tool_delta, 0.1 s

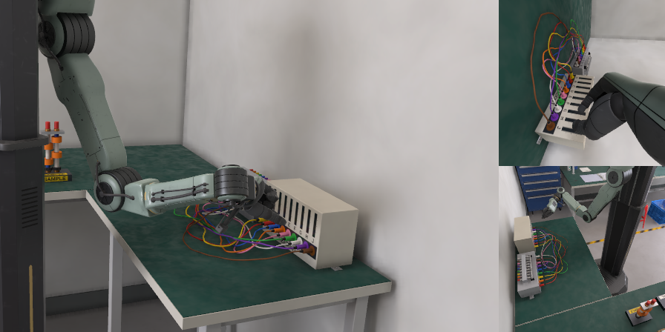R 110 512 1451, 75 56 34, -35 -9 93, 8, tips 19 37 148, 21 75 150, 8 52 88, -14 48 79. Base. Camera 663, 2 26 97, 100 -8 0

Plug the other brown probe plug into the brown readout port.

R489499461508500498501t500500501i501499500m500500501 B500500500
